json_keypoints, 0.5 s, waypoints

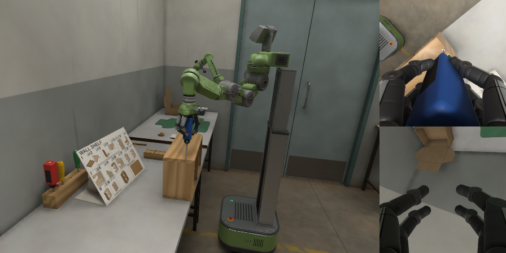R 641 -588 539, 67 -47 -58, 30 88 -37, 40, tips 19 -28 146, 18 28 147, -18 28 147, -18 -28 147. L 412 700 372, 1 -2 -100, 62 79 -1, 19, tips 23 16 144, 18 -19 145, -18 -14 144, -18 16 144. Base. Camera 203 1793 755, 17 -94 -30, -98 -19 5
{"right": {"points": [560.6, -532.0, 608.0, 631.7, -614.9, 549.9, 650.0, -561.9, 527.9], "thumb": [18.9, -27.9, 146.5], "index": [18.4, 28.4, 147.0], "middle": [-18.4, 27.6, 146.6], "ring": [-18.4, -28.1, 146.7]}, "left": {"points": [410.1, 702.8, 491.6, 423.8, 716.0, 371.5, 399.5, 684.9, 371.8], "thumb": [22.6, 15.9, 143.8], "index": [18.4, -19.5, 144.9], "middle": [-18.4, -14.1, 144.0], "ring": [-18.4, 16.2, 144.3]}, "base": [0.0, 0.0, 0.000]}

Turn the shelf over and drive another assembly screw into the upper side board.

{"right": {"points": [556.1, -502.0, 596.4, 619.4, -587.8, 533.6, 641.4, -535.6, 513.3]}, "left": {"points": [411.3, 702.5, 503.6, 419.3, 709.9, 383.5, 404.3, 691.0, 383.7], "thumb": [17.8, -15.4, 124.5], "index": [18.4, 28.5, 111.7], "middle": [-18.4, 26.9, 113.3], "ring": [-18.4, -28.4, 112.2]}, "base": [-0.1, 0.1, 0.000]}
